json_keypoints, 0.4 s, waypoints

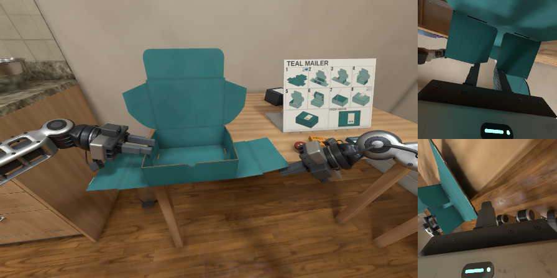R 391 -284 776, 36 57 -74, -32 -66 -68, 0. L 461 124 863, -2 -96 -28, 100 0 -7, 32. Base. Head -7 36. Camera 126 -11 1120, 80 -10 -59, -12 -99 0
{"right": {"points": [347.5, -352.4, 864.1, 394.2, -277.1, 782.6, 387.8, -290.4, 769.1]}, "left": {"points": [462.9, 239.0, 896.2, 486.5, 123.8, 861.0, 434.8, 123.8, 864.4]}, "base": [0.0, 0.0, 0.000], "head": [-0.122, 0.632]}

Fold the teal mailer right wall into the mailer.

{"right": {"points": [359.7, -321.5, 944.7, 396.2, -245.9, 858.4, 390.6, -260.5, 845.6]}, "left": {"points": [464.9, 239.8, 885.5, 484.5, 124.5, 847.9, 433.1, 124.7, 856.5]}, "head": [-0.119, 0.631]}
